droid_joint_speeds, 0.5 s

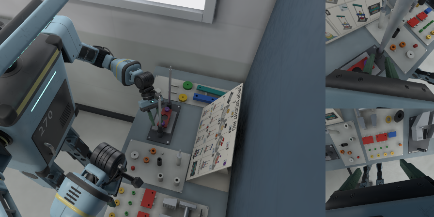R joints 91 45 -75 116 91 -102 71, 387 -191 312, 0 0 -100, 0 -100 0, 110. L joints 13 40 -19 112 58 -62 -26, 421 216 98, 41 -53 -74, -79 -61 0, 30. Torso joints 519. Base. Camera 593 -460 1182, -12 57 -81, 98 22 1

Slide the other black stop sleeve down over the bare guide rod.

[0.00, 0.00, 0.00, -0.01, 0.00, 0.00, 0.00, 0.00, -0.18, -0.27, -0.11, 0.45, -0.73, -0.20, 0.65, 0.67, 0.000, 0.000, 0.000, 0.000]
